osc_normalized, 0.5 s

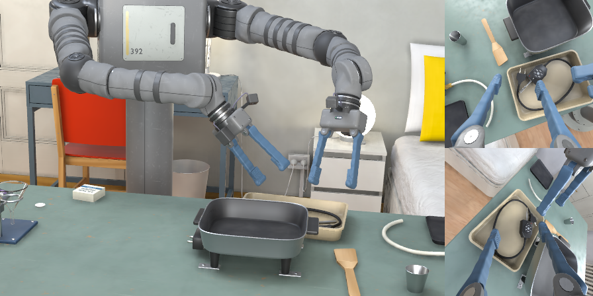R 649 217 121, 30 63 -72, 76 30 58, 91. L 747 337 128, 38 -26 -89, -76 -64 -14, 81. Camera 2221 -238 633, -94 20 -27, 20 98 3

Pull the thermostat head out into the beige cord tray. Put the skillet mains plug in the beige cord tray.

[-0.128, -0.097, 0.162, 0.007, 0.002, -0.002, -0.54, -0.093, 0.084, 0.238, -0.011, 0.009, 0.003, -0.36]
